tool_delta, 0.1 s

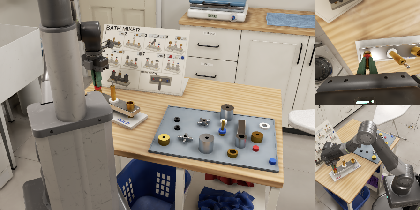R -255 624 1239, 0 100 0, 80 0 -59, 9. Base. Camera 737, 0 51 86, 100 0 0

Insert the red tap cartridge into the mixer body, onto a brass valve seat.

R500500503500500500491 B500500500
